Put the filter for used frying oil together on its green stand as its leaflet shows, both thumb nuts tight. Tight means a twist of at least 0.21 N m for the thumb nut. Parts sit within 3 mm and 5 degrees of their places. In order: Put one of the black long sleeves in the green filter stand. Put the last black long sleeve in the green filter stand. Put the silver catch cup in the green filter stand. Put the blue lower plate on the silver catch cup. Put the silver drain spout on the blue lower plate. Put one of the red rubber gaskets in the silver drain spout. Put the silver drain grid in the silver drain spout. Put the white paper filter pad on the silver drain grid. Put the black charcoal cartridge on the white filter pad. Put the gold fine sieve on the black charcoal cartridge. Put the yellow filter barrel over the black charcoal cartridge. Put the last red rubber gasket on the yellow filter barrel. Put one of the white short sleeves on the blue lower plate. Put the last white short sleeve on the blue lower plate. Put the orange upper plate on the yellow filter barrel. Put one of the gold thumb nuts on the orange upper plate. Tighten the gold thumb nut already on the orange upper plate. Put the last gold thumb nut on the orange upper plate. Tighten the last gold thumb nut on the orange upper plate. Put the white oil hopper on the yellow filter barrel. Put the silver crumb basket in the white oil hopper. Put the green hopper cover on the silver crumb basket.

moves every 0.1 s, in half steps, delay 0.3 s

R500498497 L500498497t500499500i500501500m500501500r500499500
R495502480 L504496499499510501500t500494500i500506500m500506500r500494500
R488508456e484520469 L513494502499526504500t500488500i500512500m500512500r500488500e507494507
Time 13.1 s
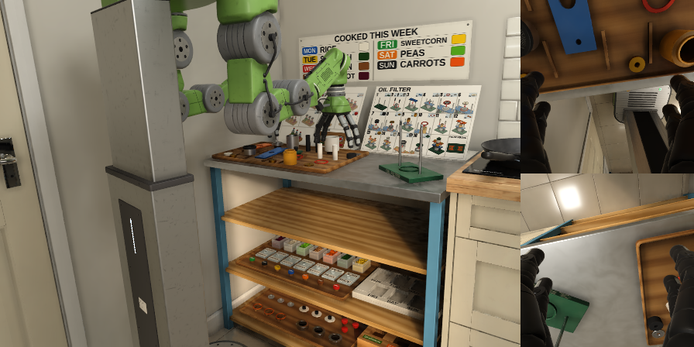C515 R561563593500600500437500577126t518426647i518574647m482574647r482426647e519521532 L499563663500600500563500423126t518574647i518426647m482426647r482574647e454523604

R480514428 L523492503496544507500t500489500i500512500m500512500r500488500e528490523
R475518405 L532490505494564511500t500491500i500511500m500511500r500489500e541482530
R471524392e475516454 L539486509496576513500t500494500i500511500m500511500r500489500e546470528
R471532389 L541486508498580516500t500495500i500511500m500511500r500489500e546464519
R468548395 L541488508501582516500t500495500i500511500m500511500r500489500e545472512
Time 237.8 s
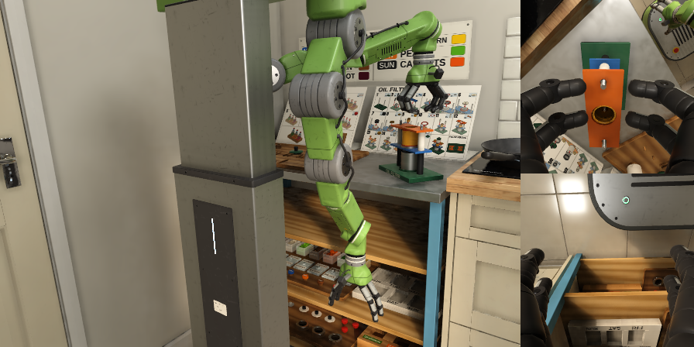C515 R564682533500600500424500565126t518426647i518574647m482574647r482426647e538557494 L624542572500600501402501483038t519527630i518473630m482473630r482527630e546495571

L394540576499522503500t500498500
L395540573499522503500t500496500e413542525
L395540573501522504500t500499499i500503499m500503499r500497499e414538522
L397538572501522504500t500499500i500501500m500500501r500499500e421538519
Re498502497 L395540573499524503500t500499499i500503499m500502499r500498499e424546515
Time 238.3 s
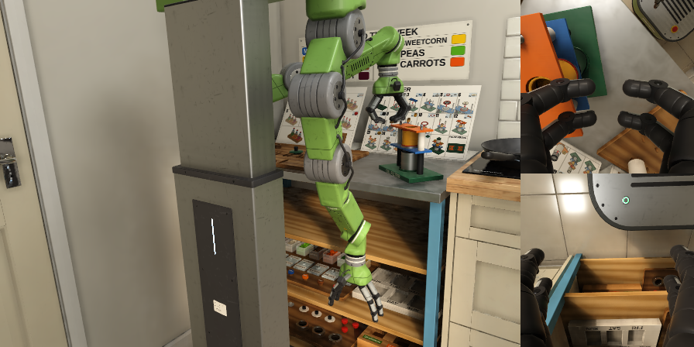C515 R564682533500600500424500565126t518426647i518574647m482574647r482426647e538557494 L600551589502600500400502501024t519521630i518481630m482482630r482519630e526511578

L394540576499524503500t500499501i500499501m500499501r500501501
L394540576499522503500
L395540573501522502500r500501501
L397540572501522502500i500499500m500499500
L397540572502522503500
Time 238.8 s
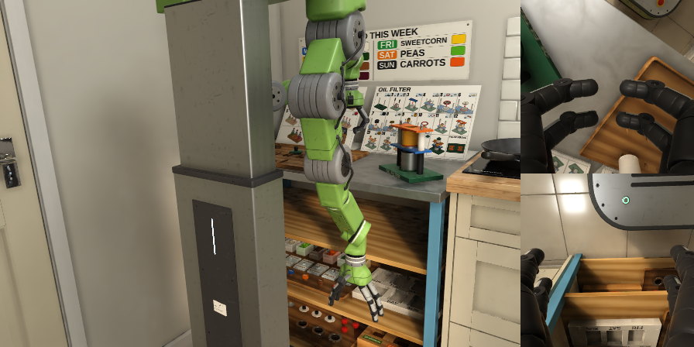C515 R564682533500600500424500565126t518426647i518574647m482574647r482426647e538558494 L573561608502600500402502521019t519518630i518484630m482483630r482517630e504523582

L396540575501522504500
L396540575499524503500
L395540573501524502500
L395540573501522502500e467530501
Re501500502 L395540573501522502500e472520505
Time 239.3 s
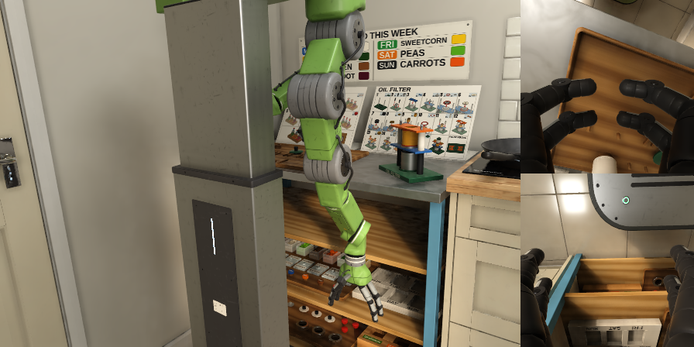C515 R564682533500600500424500565126t518426647i518574647m482574647r482426647e538558494 L549570625501600500408501538020t519518631i518482631m482482631r482518631e488533583

L400540570501522502500
L415532560504518502500
L431524549504514502500
L451518535501510502500
L467512522501508502500
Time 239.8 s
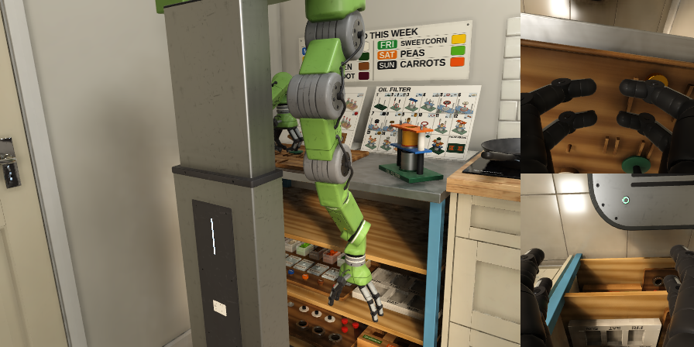C515 R564682533500600500424500565126t518426647i518574647m482574647r482426647e538558494 L523581644501600499417502556020t519518631i518482631m482482631r482518631e480540584

L483506511
hold
hold
hold
hold
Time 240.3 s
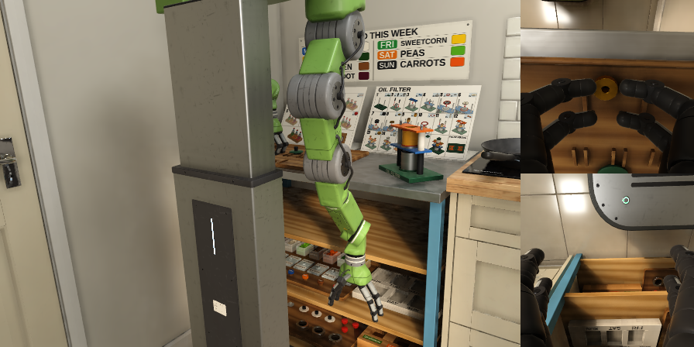C515 R564682533500600500424500565126t518426647i518574647m482574647r482426647e538558494 L509586654500600499424501565020t519518631i518482631m482482631r482518631e478544587

hold
L502500496
hold
hold
hold
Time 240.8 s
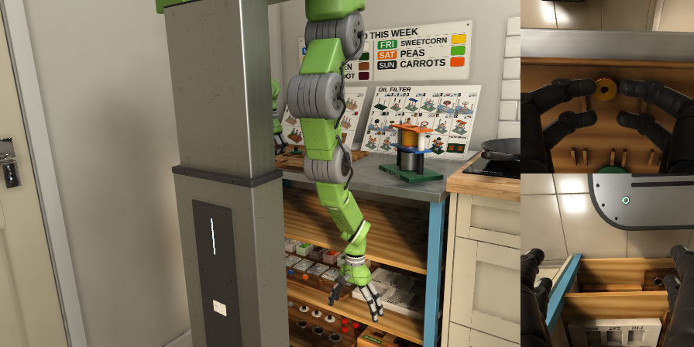C515 R564682533500600500424500565126t518426647i518574647m482574647r482426647e538558494 L509586654500600500424500565020t519518631i518482631m482482631r482518631e478544586

L499514498500490500500
L499528498500482500500
L499534498500486500500
L499532498
L499520498
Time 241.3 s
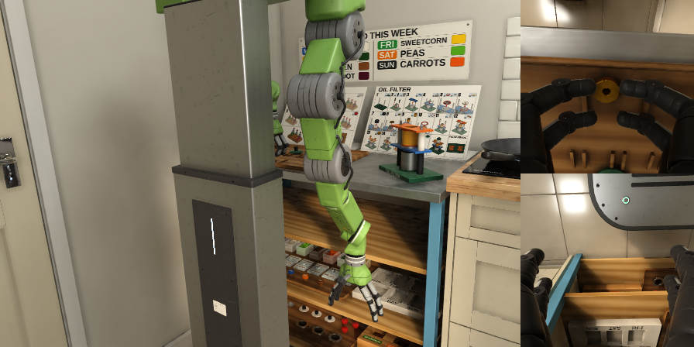C515 R564682533500600500424500565126t518426647i518574647m482574647r482426647e538558494 L509588654500600500421500561020t519518631i518482631m482482631r482518631e478544586

hold
hold
Lt500497500i500503500m500502501r500497500
Lt500494500i500505500m500504501r500495500
Li500505500r500495500
Lt500496500i500505500m500504501r500495500
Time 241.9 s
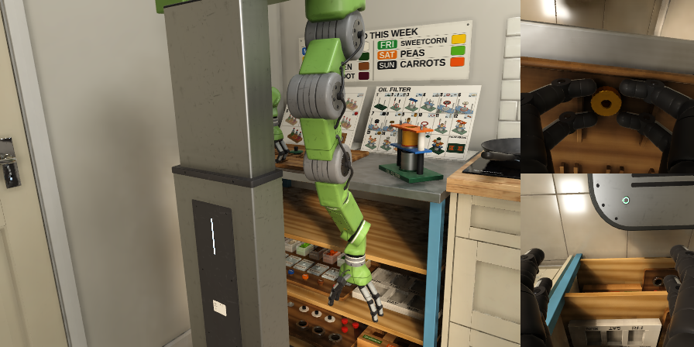C515 R564682533500600500424500565126t518426647i518574647m482574647r482426647e538558494 L509593654500600500419500558020t519518631i518482631m482483630r482518631e478547585

Lt500497500i500505500m500504501r500495500
Lt500497500i500505500m500504501r500495500
Lt500496500i500505500m500505500r500495500
Lt500501500i500506500m500499500r500495500
L499502498t500502499i500506499m500499499r500494499
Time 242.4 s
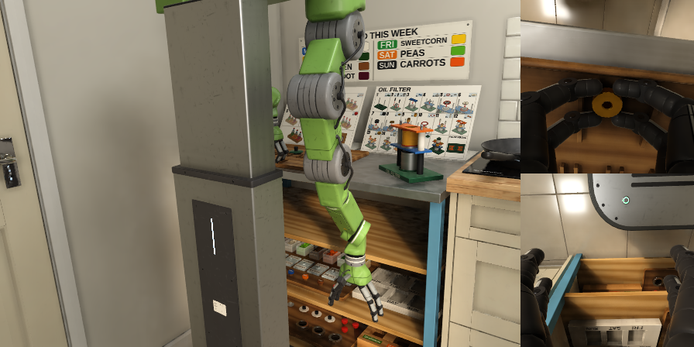C515 R564682533500600500424500565126t518426647i518574647m482574647r482426647e538558494 L509593654500600500419500558008t519512631i518488631m482488630r482512631e478547585

Lt500498498i500504497m500504498r500497497
Lt500494496i500506495m500508496r500494495
Lt500492496i500510493m500512494r500490493
hold
hold
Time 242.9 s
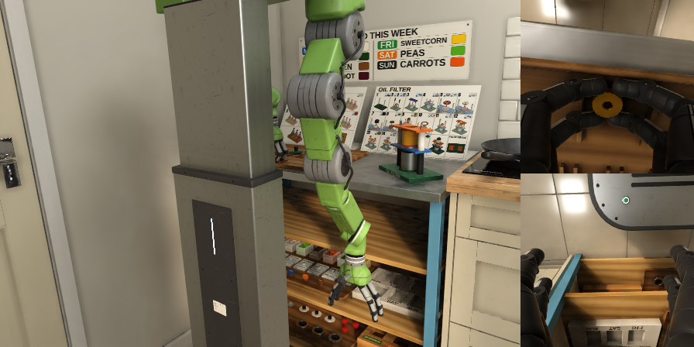C515 R564682533500600500424500565126t518426647i518574647m482574647r482426647e538558494 L509593654500600500419500558004t519512631i518492632m482489630r482508631e478547585

L511476491500492500500m500509496r500491496
L527454479500482500500
L555446460500466500500
L580454444498452501500
L594458435500444500500
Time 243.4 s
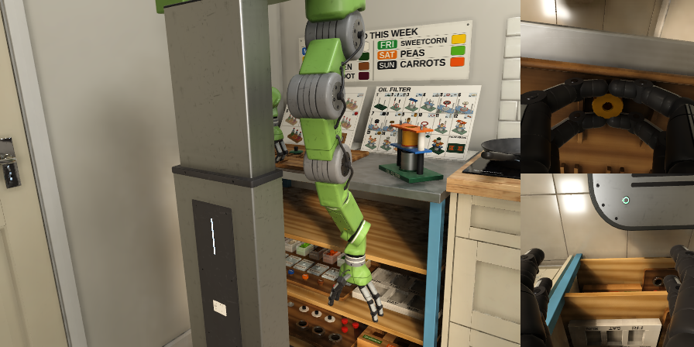C515 R564682533500600500424500565126t518426647i518574647m482574647r482426647e538558494 L510592653500600500417500556000t519509630i518493630m482493629r482507630e478546585

L597460433500442500500e522464493
L596462431499440498500e528476498
L597460433499440498500e536482503
L597462433499442498500i500508496r500491494e542482505
L595460434499442498500e547480505
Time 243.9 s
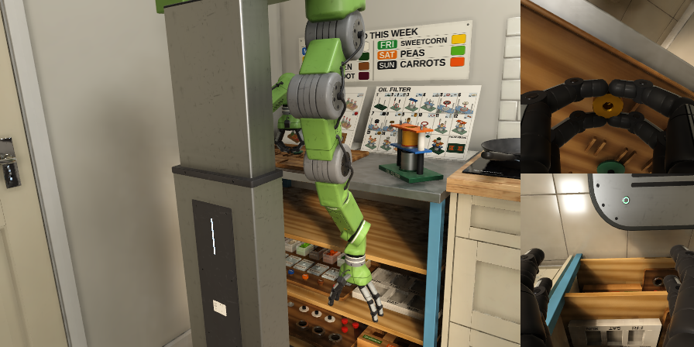C515 R564682533500600500424500565126t518426647i518574647m482574647r482426647e538557494 L529581639499600501402499519000t519509630i518493630m482493630r482508630e482537582

Re497504495 L595462434498442497500e551474504
L597460433498440497500e554468502
Re499500498 L596460431499440498500e560464500
L594458432499442498500
L595460434499442498500m500509494r500491495
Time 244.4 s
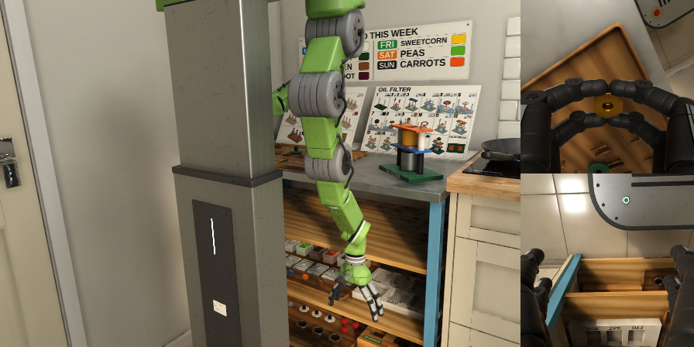C515 R564682533500600500424500565126t518426647i518574647m482574647r482426647e539557494 L554571623500600500406500467000t519508630i518493630m482493630r482507630e493531583

L595460434501442497500
L595460434501442497500e572456488
L594458432501442497500
L594458432501442497500
L595458434501442497500e579452481
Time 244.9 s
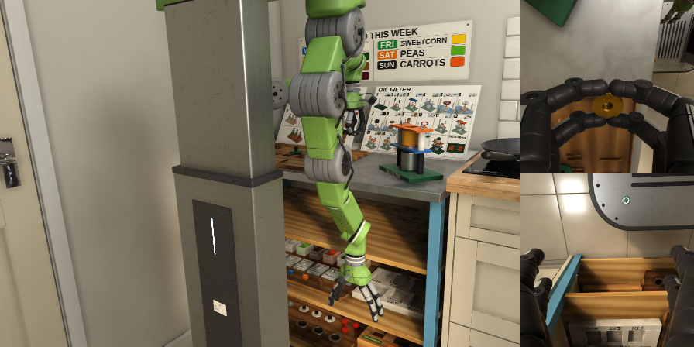C515 R564682533500600500424500565126t518426647i518574647m482574647r482426647e538557494 L579561605499600500435500424000t519508630i518493630m482493629r482507630e509519582

L595460434499442496500e585462479
L595458434499440496500e584456475
L595458434502440496500e585446472
L590462437502444496500e579440471
Re500498500 L569486451499454496500e558466478
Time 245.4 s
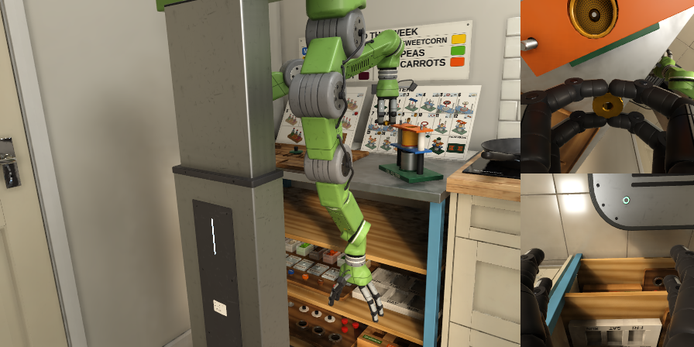C515 R564682533500600500424500565126t518426647i518574647m482574647r482426647e538558494 L602552590499600500477500403000t519508630i518493630m482493629r482507630e531507578

Re501496502 L542510469499468496500e534498487
L518518488499484496500
hold
hold
L496498501501500497500
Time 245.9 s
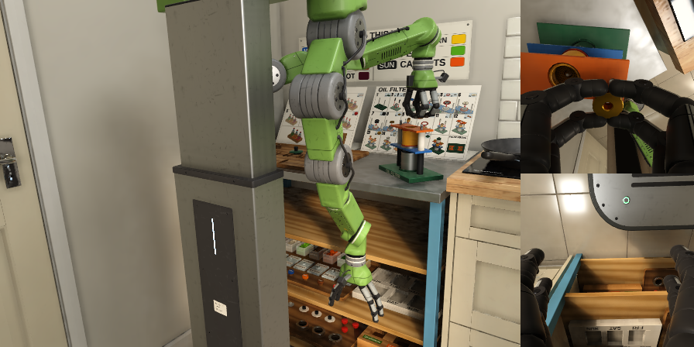C515 R564682533500600500424500565126t518426647i518574647m482574647r482426647e538558494 L624547574498600501526501403000t519508630i518493630m482493629r482507630e548495572

hold
hold
hold
hold
hold
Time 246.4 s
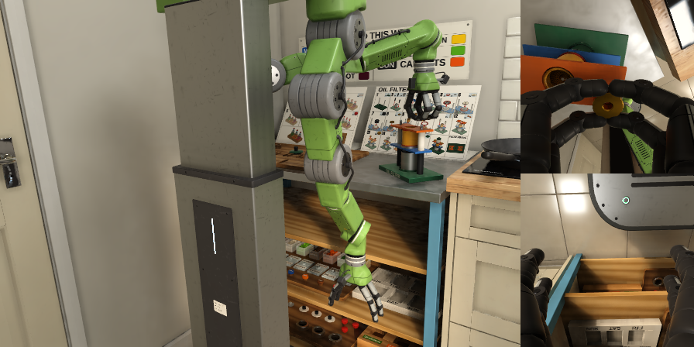C515 R564682533500600500424500565126t518426647i518574647m482574647r482426647e538558494 L625548574500600501528501404000t519508630i518493630m482493629r482507630e548497571

L494496502
hold
L496498501
Li500507497m500509494r500492496
hold
L497500499
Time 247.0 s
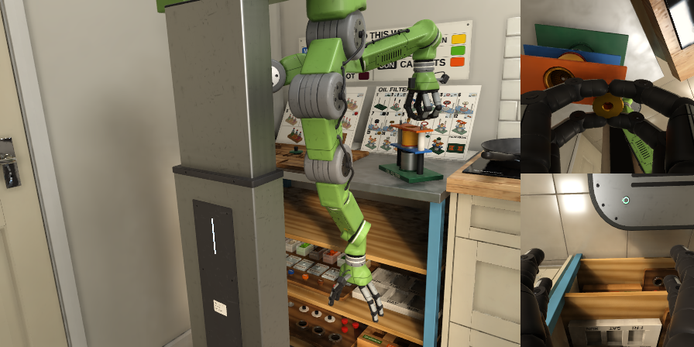C515 R564682533500600500424500565126t518426647i518574647m482574647r482426647e538558494 L625548574501600501528500404000t519508630i518493630m482493629r482507630e548497571

L496504498i500509496
L494508499
L494510499
L496512501
L497510499
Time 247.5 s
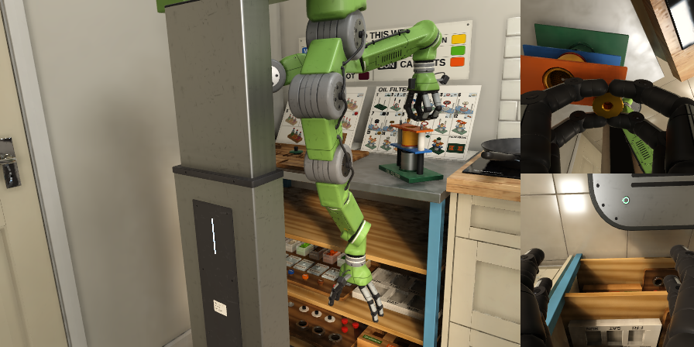C515 R564682533500600500424500565126t518426647i518574647m482574647r482426647e538558494 L625548574501600501528501404000t519508630i518493631m482493629r482507630e548498571

L497510499
L497508499
L496512501
L498510501
L498508501
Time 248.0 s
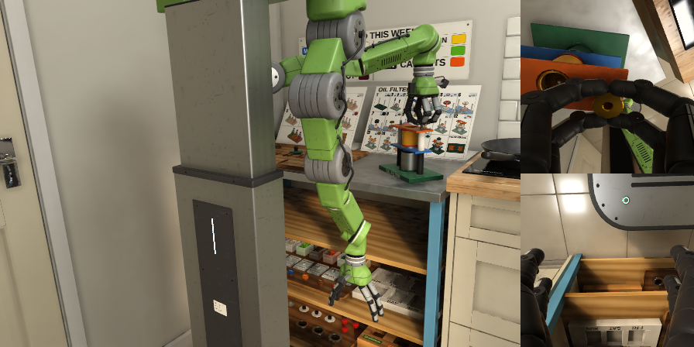C515 R564682533500600500424500565126t518426647i518574647m482574647r482426647e538558494 L625551574501600501528500404000t519509630i518493631m482493629r482507630e548500571

L497498499
hold
hold
hold
hold
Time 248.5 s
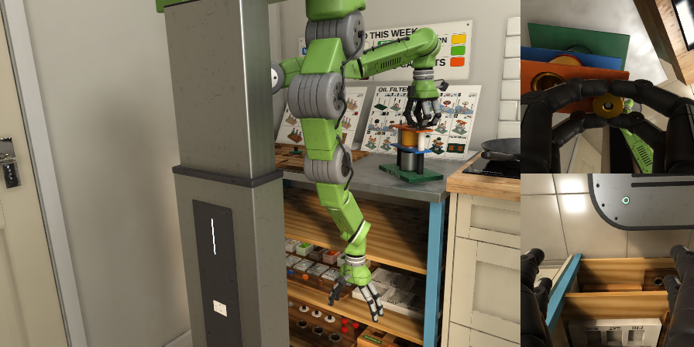C515 R564682533500600500424500565126t518426647i518574647m482574647r482426647e538558494 L625553574501600501528501404000t519509630i518493631m482493629r482508630e548501571

hold
L497498499498546501500
L497498499498594504500
L497498499499616503500
Re501500502 L497498499500618500500e506522501
L497498499499620498500
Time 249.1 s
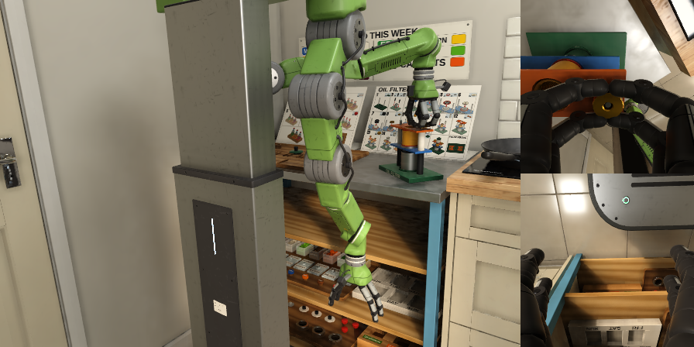C515 R564682533500600500424500565126t518426647i518574647m482574647r482426647e538558494 L625553574500600500507500400000t519508630i518493631m482493629r482508630e548501571

L497498499498620501500
L496498501500620500500
L496498501500618500500
L496498501500618500500
L496498501500620500500
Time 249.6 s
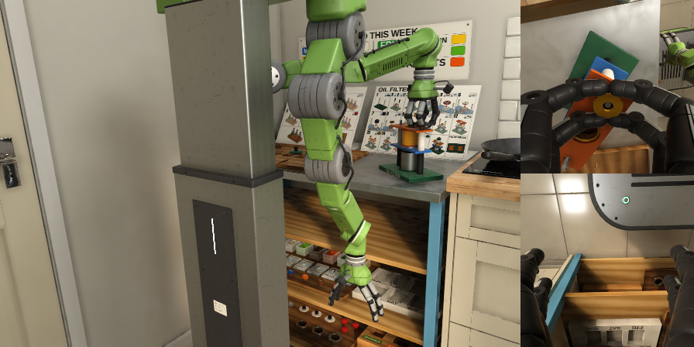C515 R564682533500600500424500565126t518426647i518574647m482574647r482426647e538558494 L625553574499600500416499446000t519508630i518493631m482493629r482508630e549505572

L496498501500620500500
L496498501500618500500
L496500501500618500500
L496500501500620500500
L496498501500620500500
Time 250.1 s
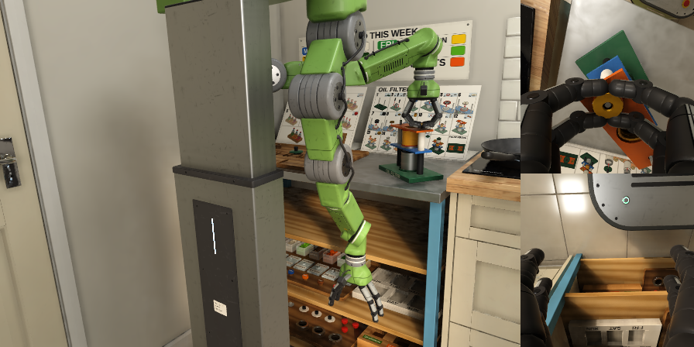C515 R564682533500600500424500565126t518426647i518574647m482574647r482426647e538558494 L625554573500600500412500547000t519508630i518493631m482493629r482508630e550508572

L497498502500620500500
L497500502500618500500
L497498502499618498500
L497500502499618498500t500495497i500508495m500510493r500492496
L497500502500620500500
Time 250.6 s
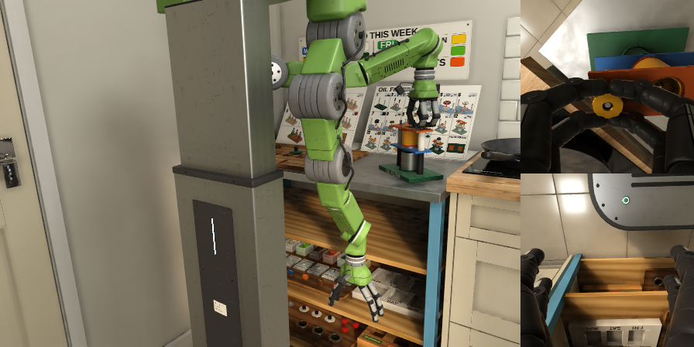C515 R564682533500600500424500565126t518426647i518574647m482574647r482426647e538558494 L625554573499600500499500600000t519508630i518493631m482493629r482508630e550510572

L497498502500620500500
L497498502500620500500
L497498502499618498500
L497500502499620498500t500497498i500506497m500507495r500494498
L498500501499620498500t500499499i500502499m500503498r500498499
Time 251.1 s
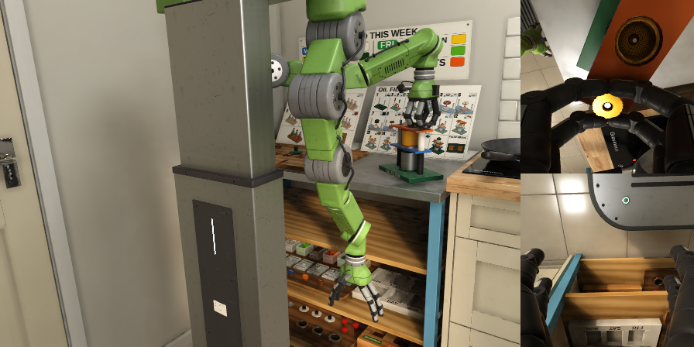C515 R564682533500600500424500565126t518426647i518574647m482574647r482426647e538558494 L625554573499600500581501558000t519508629i518493630m482493629r482508630e551511572

L498498501500612500500t500501500i500499500m500499500r500501500
L498500501500572500500t500501500i500499500m500499500
Lt500502500i500499500m500498500r500501500
Lt500503500i500498500m500498500r500502500
L497500502t500507501i500494500m500494500r500507500
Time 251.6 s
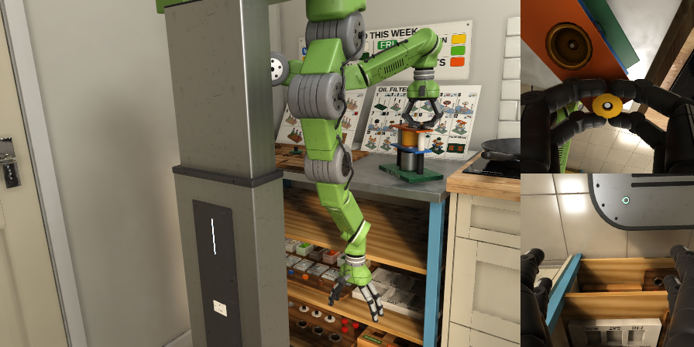C515 R564682533500600500424500565126t518426647i518574647m482574647r482426647e538558494 L625554574500600500587500451002t519509630i518491631m482492630r482509631e551512572

Lt500509501i500491499m500491500r500509500
Lt499506501m500491501r500509500
Lt499501500i500497500r500505500
L496498498500492500500m500499501r500501500
L496498498500452500500t500499500m500501500r500498500
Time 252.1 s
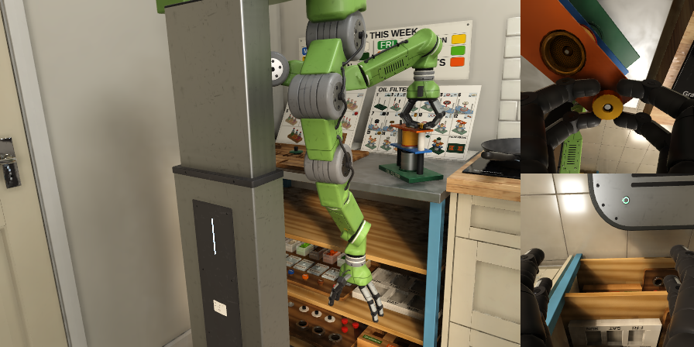C515 R564682533500600500424500565126t518426647i518574647m482574647r482426647e538558494 L625554574500600500585500447014t519516630i518486631m482486630r482515630e551512572

L496496498500406500500i500501500m500502500
L496498501500380500500
L496498501500376500500
L496500501500376500500
L497498499500376500500
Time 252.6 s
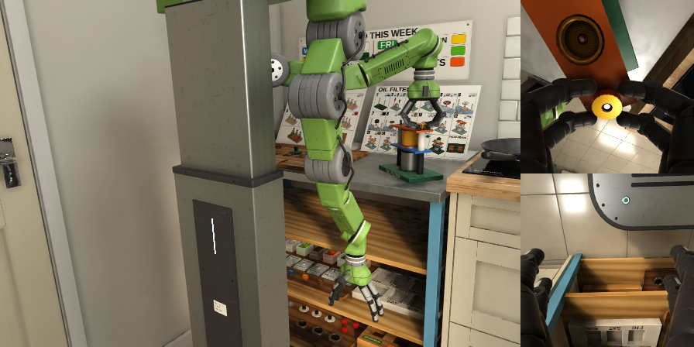C515 R564682533500600500424500565126t518426647i518574647m482574647r482426647e538558494 L625554574500600500599500489018t518517631i518483630m482482630r482518630e551512572

L497498499500376500500
L496498498500376500500
L496498498501376502500
L496498501501376502500
L497496499500376500500
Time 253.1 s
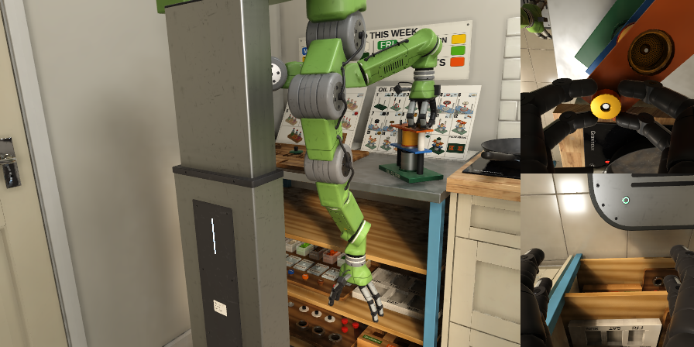C515 R564682533500600500424500565126t518426647i518574647m482574647r482426647e538558494 L625554574500600500554500584018t518517631i518483630m482483630r482517630e550510572

L496498501500376500500
L496498501500376500500
L496498501502376499500
L497498499502376499500
L497498499500376500500
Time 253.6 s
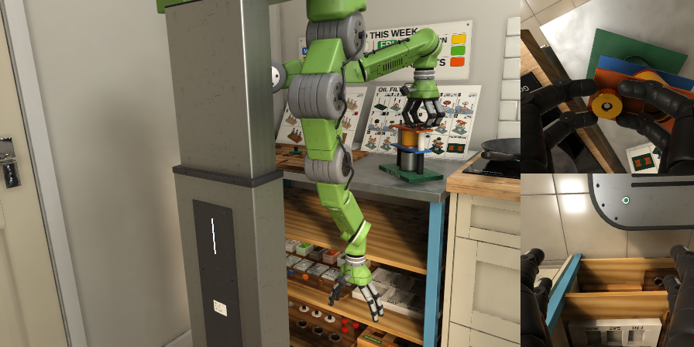C515 R564682533500600500424500565126t518426647i518574647m482574647r482426647e538558494 L625554574499600500458500591018t518517631i518483630m482483630r482517630e549505572

L497498499500376500500
L497498499500376500500
L497498499500376500500
L497496499502376499500
L496498501502376499500
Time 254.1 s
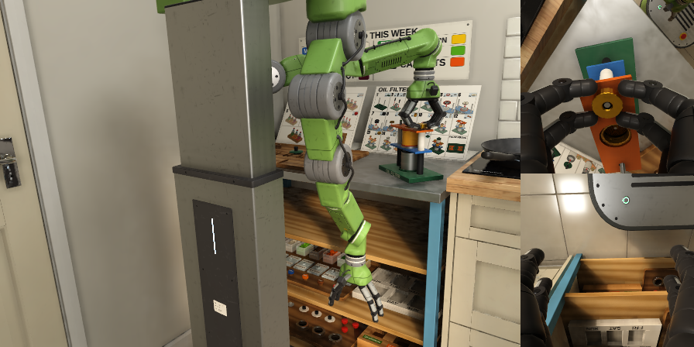C515 R564682533500600500424500565126t518426647i518574647m482574647r482426647e538558494 L625554574499600500400499491018t518517631i518483630m482483630r482517630e548499572

L497498499500378500500t500498500i500503500m500502500r500497500
L496498501500376500500t500496500i500505500m500505500r500495500
L497498499500376500500t500496500
L497498499502376499500t500496500i500505500m500505500r500495500
L497498499502384499500t500497500i500505500m500505500r500495500
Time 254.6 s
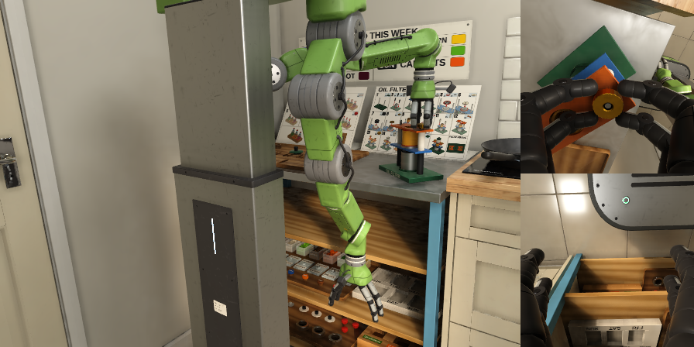C515 R564682533500600500424500565126t518426647i518574647m482574647r482426647e538558494 L625554574499600500464499407016t518516631i518484630m482484630r482516630e548492572

L497498499500426500500t500499500i500505500m500505500r500498500
L497498499500470500500t500502500i500502500m500499500r500501500
Lt500499498i500503498m500503498r500497498
Lt500495497i500506496m500507496r500492496
L497498499500510500500t500493496i500509494m500510494r500489494e503510501
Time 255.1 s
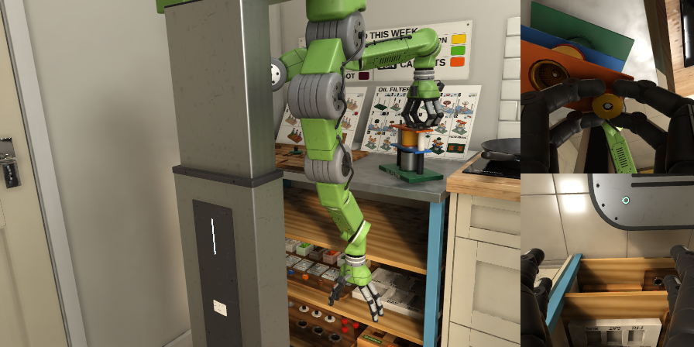C515 R564682533500600500424500565126t518426647i518574647m482574647r482426647e538558494 L625554574499600500550500413005t518512631i518491631m482490631r482510631e548492572

Re499500498 L497498499500550500500e503526501
L497498499500596500500
L497496499500620500500t500497498i500506496m500506496r500493496
L497496499500624500500i500507496m500507496r500492495
L496496501497624499500
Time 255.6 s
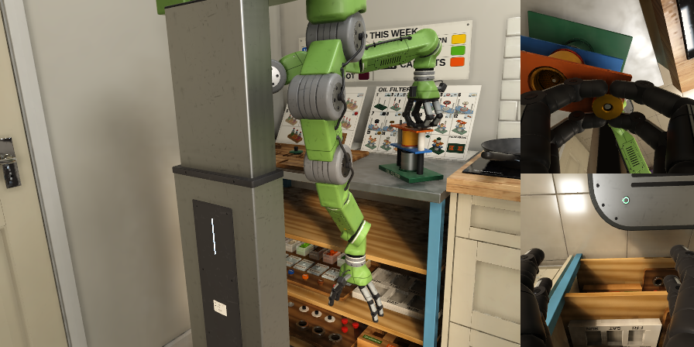C515 R564682533500600500424500565126t518426647i518574647m482574647r482426647e538558493 L625554574499600500530500405001t518509629i518493629m482492629r482509629e548495571

L496496501497624499500
L496496501500624500500
L496496501500624500500
L496496501500626500500
L496496501499624498500
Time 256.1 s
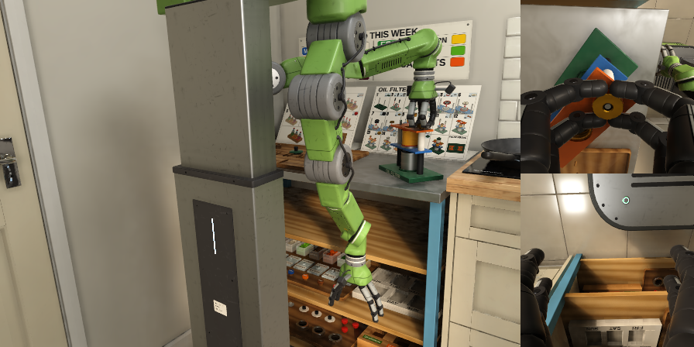C515 R564682533500600500424500565126t518426647i518574647m482574647r482426647e538558494 L625554574499600500428499431001t518509629i518493629m482492629r482509629e548501572

L496498501499624498500
L496498501500624500500
L496496501500624500500
L496496501500624500500
L497496502500624500500
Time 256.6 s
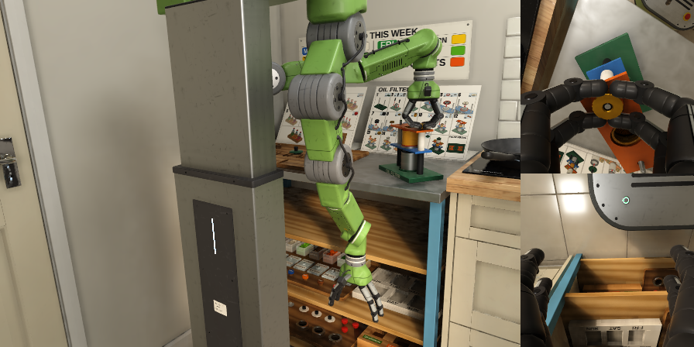C515 R564682533500600500424500565126t518426647i518574647m482574647r482426647e538558494 L625554574500600500403500524001t518509629i518492629m482492629r482508629e549505572

L497496502500624500500
L497496502500624500500
L497496502500624500500
L497496502498624501500
L497496502498624501500
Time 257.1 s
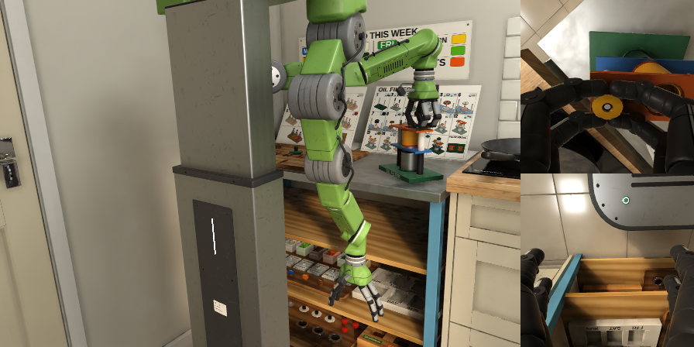C515 R564682533500600500424500565126t518426647i518574647m482574647r482426647e538558494 L625554573500600500479500598001t518509629i518492629m482492629r482508629e550509571

L497496502499624498500
L497496502499624498500
L497496502499624498500
L498496501500624500500
L498496501500624500500t500500499i500503497m500503497r500496497
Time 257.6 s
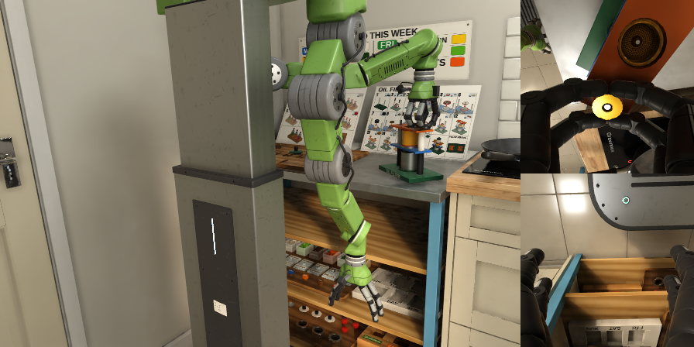C515 R564682533500600500424500565126t518426647i518574647m482574647r482426647e538558494 L625554573499600500585501553001t518509629i518492629m482492629r482508629e550511572

L498496501499616498500t500504501i500496500m500496500r500503500
L498496501499574498500t500507502i500491501m500492501r500508501
L496498501500530500500t500507502i500491501m500491501r500508501
L496498501i500493501m500492501r500507501
Li500497501m500496501r500503501
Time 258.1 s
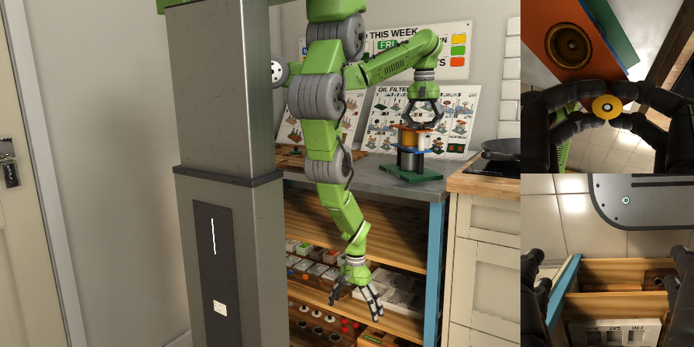C515 R564682533500600500424500565126t518426647i518574647m482574647r482426647e538558494 L625554574500600500588500452005t518511629i518490629m482490629r482510629e551512572

L497498499500490500500m500499500
L497498499500450500500i500501500m500501500
L497498499500406500500
L494500499500382500500r500499500
L494498499502376499500
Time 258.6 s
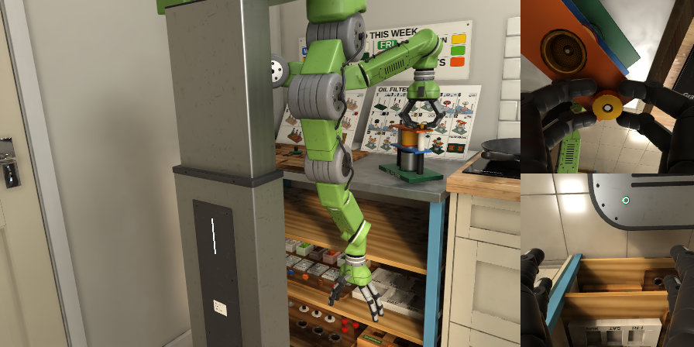C515 R564682533500600500424500565126t518426647i518574647m482574647r482426647e538558494 L625554574499600500586501449019t518517631i518482631m482482630r482518631e551512572

L496498501502374499500
L497498499500376500500
L497498499500376500500
L497498499500376500500
L497498499500376500500
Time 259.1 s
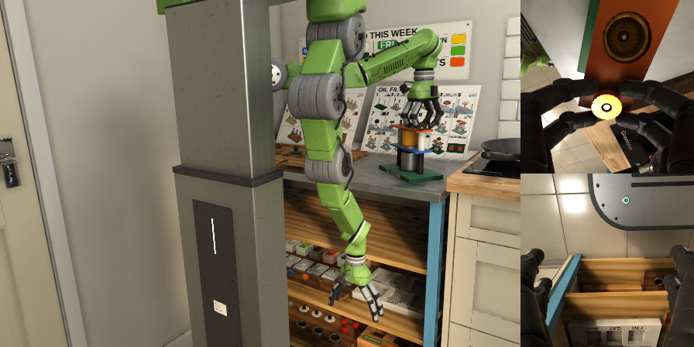C515 R564682533500600500424500565126t518426647i518574647m482574647r482426647e538558494 L625554574500600500585500553018t518517631i518483631m482483630r482517631e550510571

L496498501500376500500
L496498501500376500500
L496498501500376500500
L497498499501376502500
L497498499500376500500
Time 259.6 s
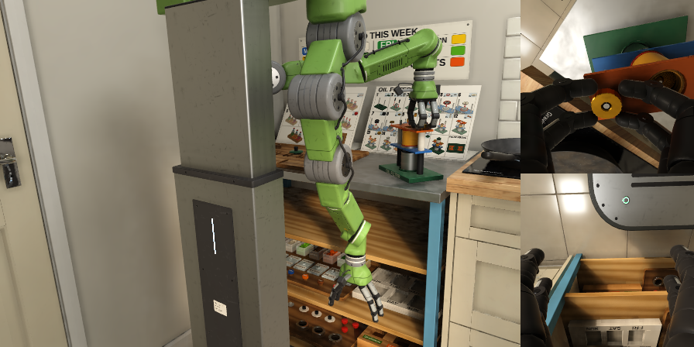C515 R564682533500600500424500565126t518426647i518574647m482574647r482426647e538558494 L625554574500600500489500599018t518517631i518483631m482483630r482517631e549506572

L497498499502376499500
L496498501502376499500
L496496498500378500500
L497496499500376500500
L496498501500376500500
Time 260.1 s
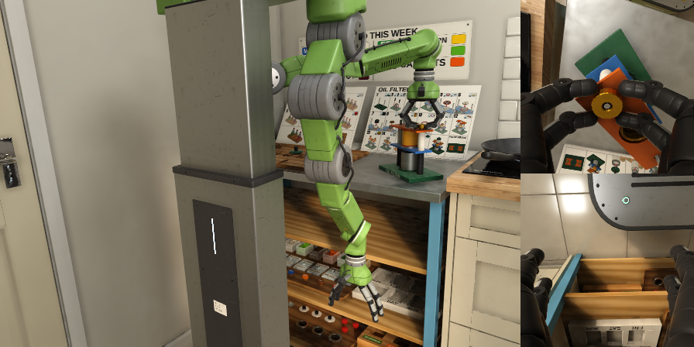C515 R564682533500600500424500565126t518426647i518574647m482574647r482426647e538558494 L625554574499600500406499534018t518517631i518483631m482483630r482517631e548499572

L496498501502376499500
L496500501500376500500
L497498499500376500500t500497500i500503500m500502500r500497500
L497498499500376500500t500495500i500505500m500505500r500495500
L497498499502376499500i500505500r500495500
